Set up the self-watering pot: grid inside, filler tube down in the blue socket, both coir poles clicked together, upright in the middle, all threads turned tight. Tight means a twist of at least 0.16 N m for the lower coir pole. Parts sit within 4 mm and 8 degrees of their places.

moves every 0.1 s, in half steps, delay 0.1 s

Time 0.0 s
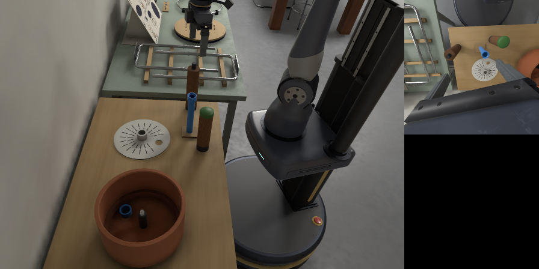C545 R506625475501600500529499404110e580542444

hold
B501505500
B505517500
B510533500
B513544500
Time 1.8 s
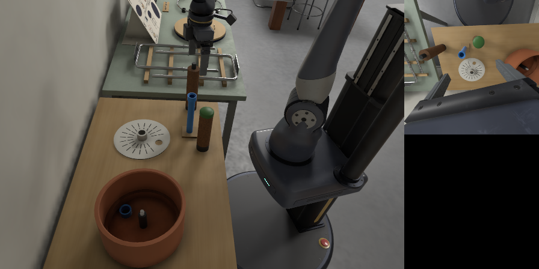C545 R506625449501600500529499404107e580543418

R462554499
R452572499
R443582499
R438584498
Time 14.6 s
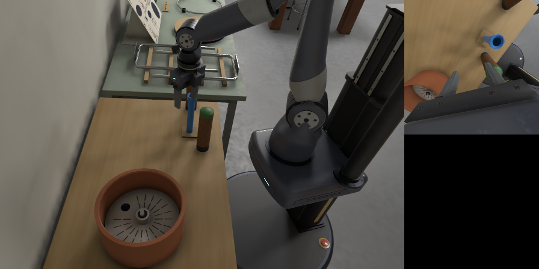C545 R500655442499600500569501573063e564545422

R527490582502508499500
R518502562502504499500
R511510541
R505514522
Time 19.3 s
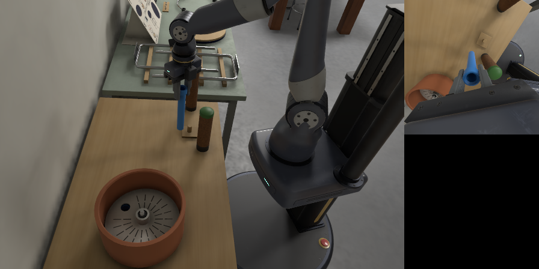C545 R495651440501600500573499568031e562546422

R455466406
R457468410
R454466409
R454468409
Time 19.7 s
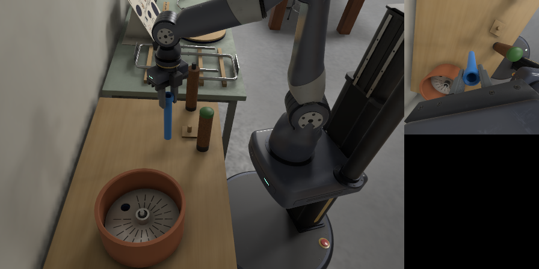C545 R485643420501600500573499568031e560546417

R457470410
R456472408499500503500
R453476407
R454484409
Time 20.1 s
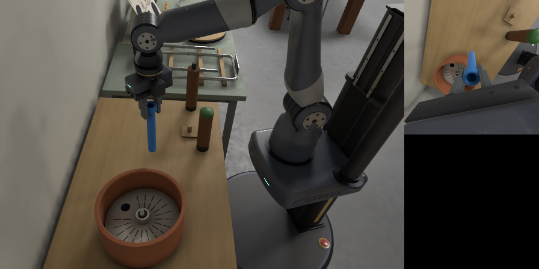C545 R475637400501600500573499568031e554548411

R455492406
R456506408
R458524414
R464544426
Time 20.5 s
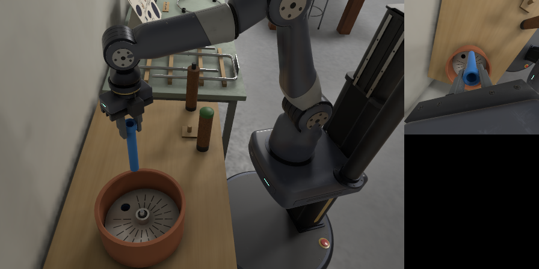C545 R465637380501600501573499568031e544554403

R471562443
R481570462
R489570479
R495562489
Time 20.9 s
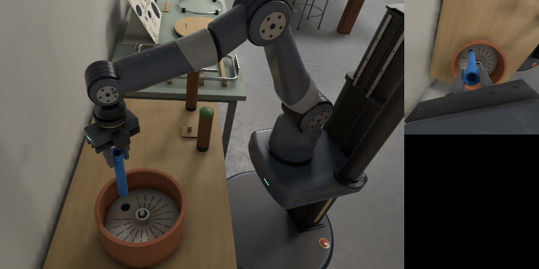C545 R459650368501600500573499568031e534562396

R499544498
R501528502
R502518504
R503508501
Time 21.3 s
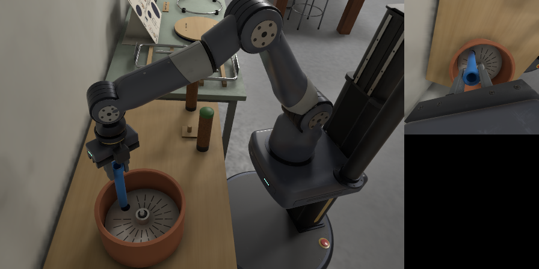C545 R459660367500600500573500568031e530565394

hold
R501498502
hold
hold
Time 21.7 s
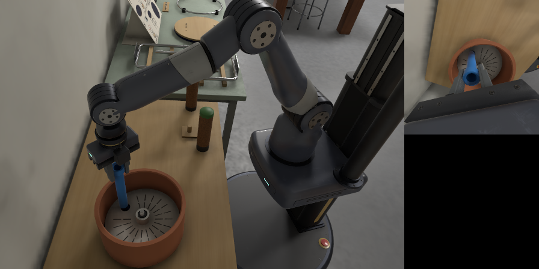C545 R459660367500600500573500568031e530565394

hold
hold
hold
R503496503
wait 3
R503502501
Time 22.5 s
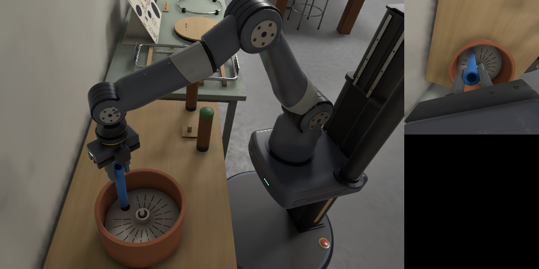C545 R459660368500600500573500568031e530565394

R504506500
R504508500
R504508500
R504508500
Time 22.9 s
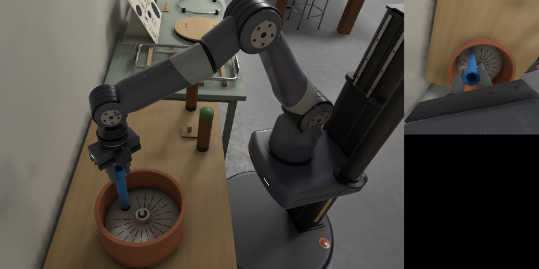C545 R459662368500600500573500568031e530565394

R504508500497500499500
R503508501
R501508502
R500510500
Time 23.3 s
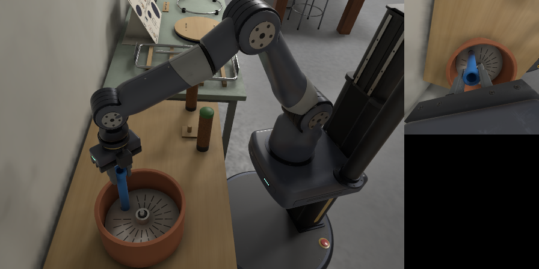C545 R460664367501600499573500568031e529566394

R500510500
R500508500
R501508502
R503510501
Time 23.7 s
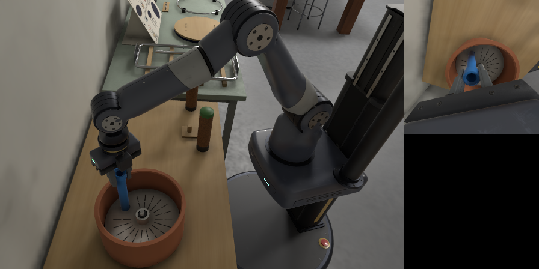C545 R459666367501600499573500568031e528567393

R503510501
R501508502
R501508502
R501508502
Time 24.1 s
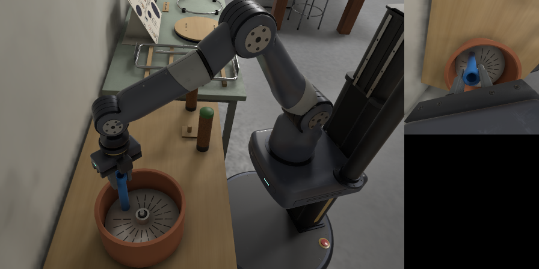C545 R459669367501600499573500568031e528567393

R503510501
R503510501
R503508501
R501508502
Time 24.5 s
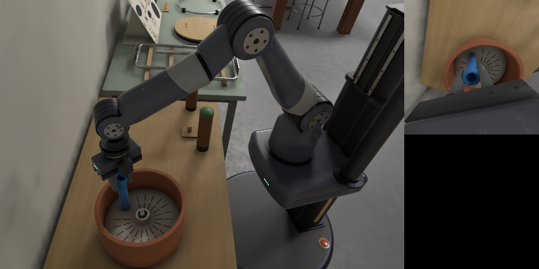C545 R460671367501600499573500568031e527568393

R501510502
R503498501
R503498501
hold
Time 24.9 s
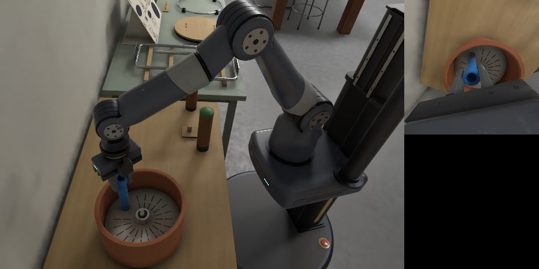C545 R460671367501600499573500568031e526568393

hold
hold
R501498502500500500516
hold
hold
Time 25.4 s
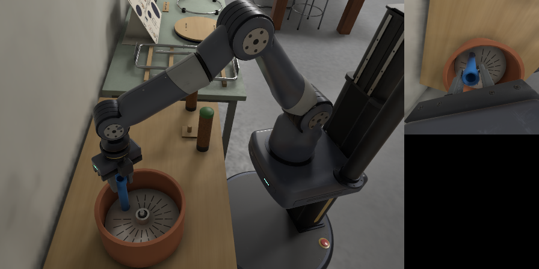C545 R460671367501600499573500568040e527568393

hold
R503496501
R503486501
R501474502500500500531
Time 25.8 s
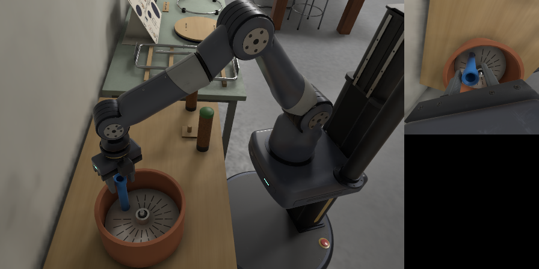C545 R460671367501600499573500568047e527568393

R502458506
R507448517
R513446536
R520450557500502500500
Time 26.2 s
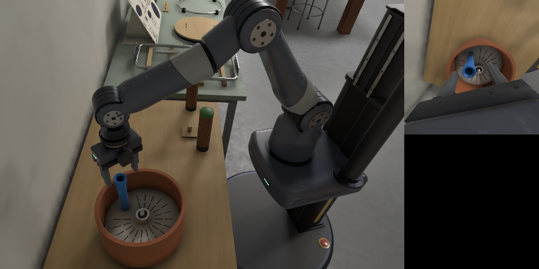C545 R460662370501600499573500568073e530565394

R527462578500504500500
R532472593500504500500
R536480602500506500500
R536484602500508500500
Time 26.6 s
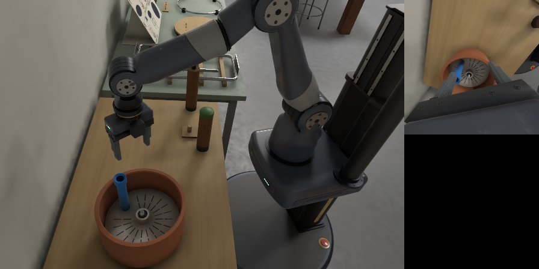C545 R466655387500600499575501566078e538557403

R537486606502508499500
R536486602502508499500
R536488604502508499500
R536488604502508499500
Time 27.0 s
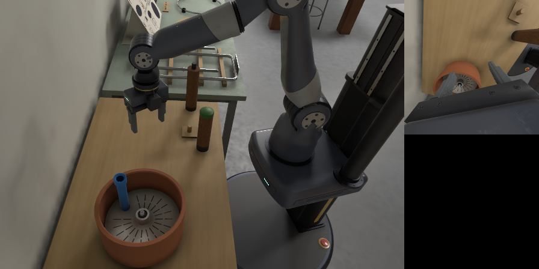C545 R474652409500600499579501561078e546552412

R537488606502508499500
R537488601502508499500
R536488604502508499500
R536488602501508502500
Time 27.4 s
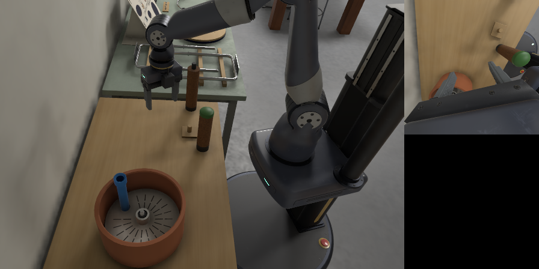C545 R482649431500600499583500556078e553549420

R536488602501508502500
R536488602502508499500
R536488604502510499500
R536488604502510499500
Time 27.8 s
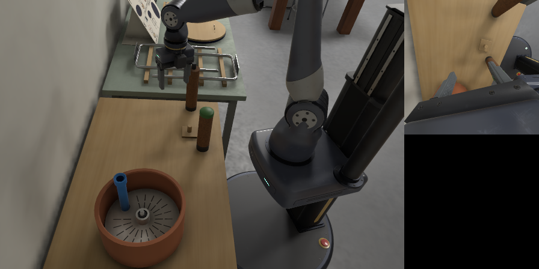C545 R490647454500600499586501551078e558547426

R536488602502508499500
R536490604502506499500
R536490604502506499500
R536492598502504499500
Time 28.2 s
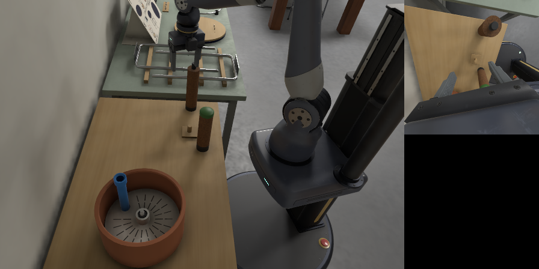C545 R498645476500600499589501546078e560548433

R533496590502502499500
R529502581502502499500
R521510558
R514516537
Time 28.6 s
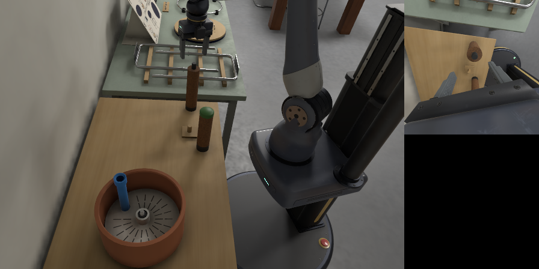C545 R505644495500600499590500544078e559550441

R506514519
R502512506
hold
hold
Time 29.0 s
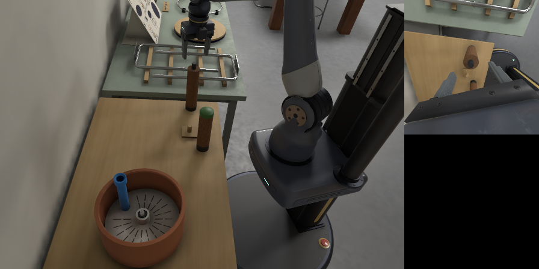C545 R506647498500600500590500544078e558552444

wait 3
R499500498
hold
R499500498
hold
hold
R500518500
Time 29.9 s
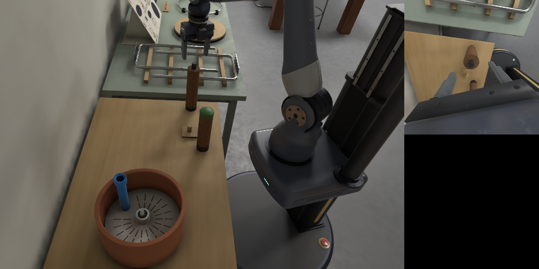C545 R506648498500600500590500544078e558552444

R499540498
R499556498499500498500
R499564498
R500566500
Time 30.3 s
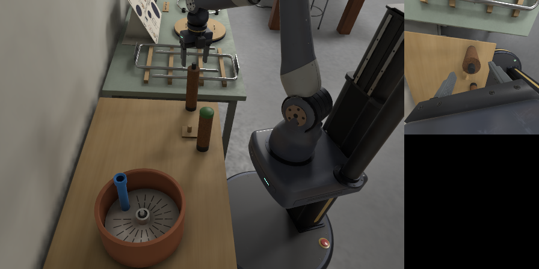C545 R505657498501600499590499544078e555553446

R502562499500500500486
R502550499
R502536499
R501518497
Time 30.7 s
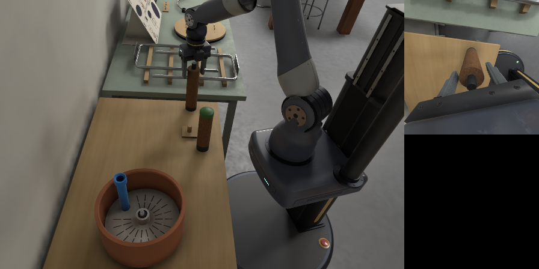C545 R505669498501600499590499544064e551557451

hold
hold
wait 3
R502500499500502500460
R502500499500502500460
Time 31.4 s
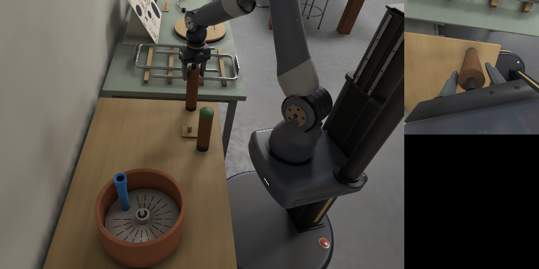C545 R505671498501600499590499544064e550558452

R500498500500500500460
R500498500500500500460
R500500500500500500460
R502500499500500500490
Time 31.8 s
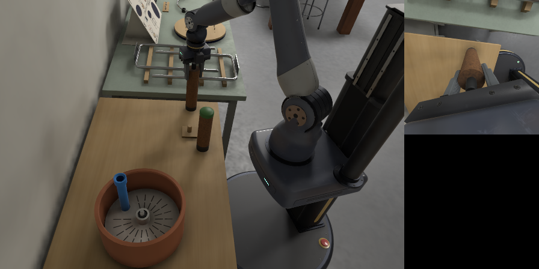C545 R505671498501600499590499544047e550558452

R501494497500500500490
R500486496500500500490
R497472484500498500500
R492458466
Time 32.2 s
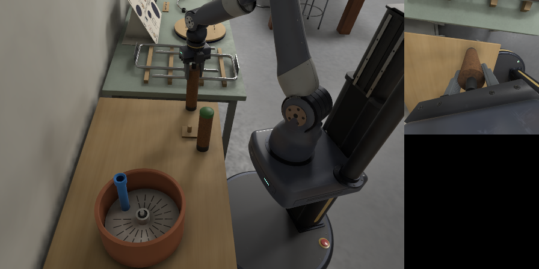C545 R506670497501600499590499544047e550558451

R486450443500496500500
R482450423500490500500
R480454408500486500500
R479458402498484501500
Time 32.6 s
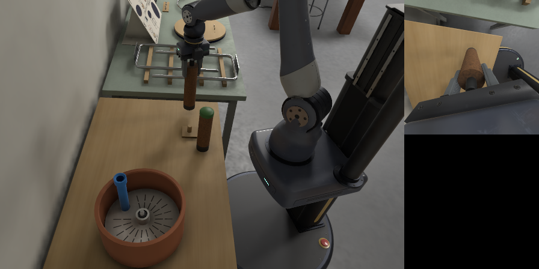C545 R503660486501600500588499547047e554552442

R479462400498480501500
R478464398498476501500
R477464397498472501500
R477464397498470501500
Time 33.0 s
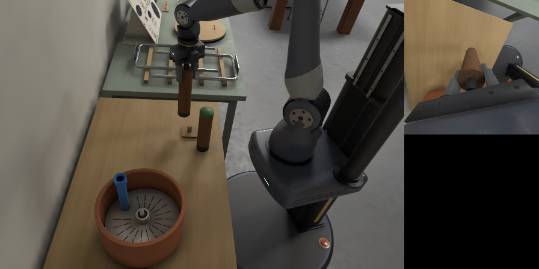C545 R498652465501600500580499560047e559548430

R477464397500470500500
R478466398500470500500
R475466397498470501500
R476466399498470501500
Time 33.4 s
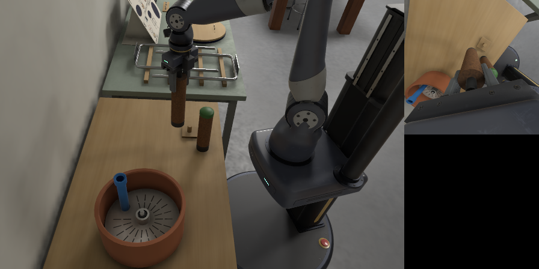C545 R493644442501600500565499576047e563545422

R478464398498470501500
R478466398498470501500
R475466397498468501500
R475468397498468501500
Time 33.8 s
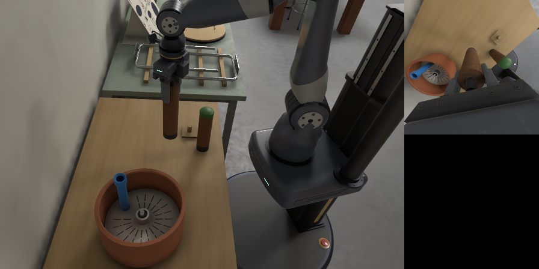C545 R488637420501600500546500589047e565545416

R476470395498470501500
R476472395498470501500
R477474397498470501500
R476478395500470500500
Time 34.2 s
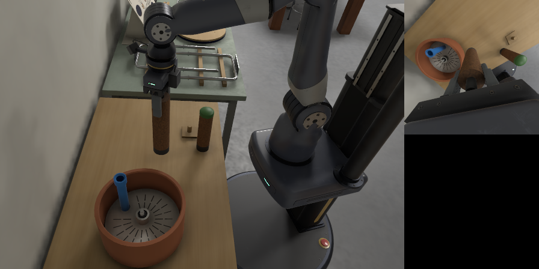C545 R483631398500600500524500597047e561546411

R477488397501474502500
R476496395498478501500
R478508405498482501500
R481526412498486501500
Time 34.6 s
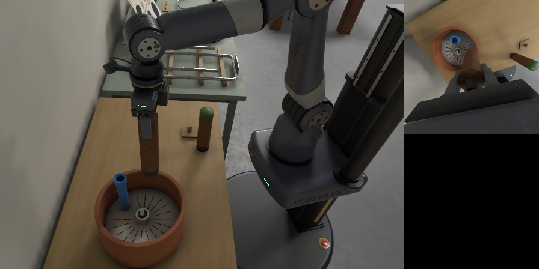C545 R478628375500600500504500600047e554549403

R485542430498490501500
R489550455498494501500
R494550476
R499542492500498500500
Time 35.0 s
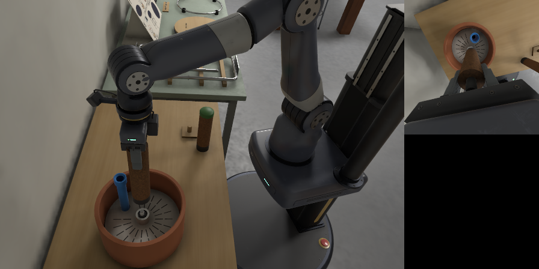C545 R474636360500600500496500600047e547554395

R502530499
R501518502
R501508502
hold
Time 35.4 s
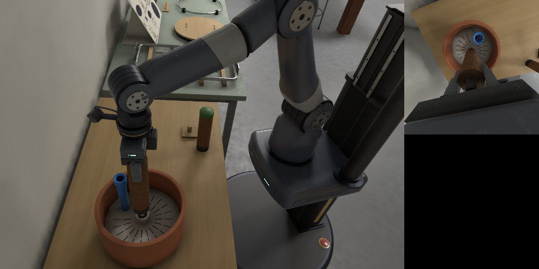C545 R474643358500600500495500600047e544555394

hold
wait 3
R502496506
hold
hold
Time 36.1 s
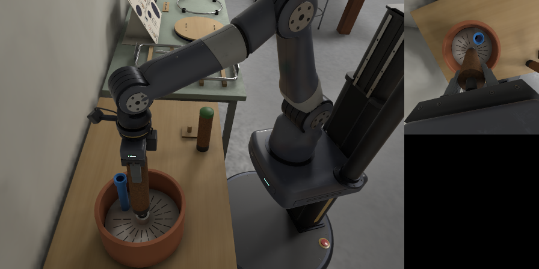C545 R474644359500600500495500600047e544555394

hold
R503500501
R503506501
R503508501
R503508501
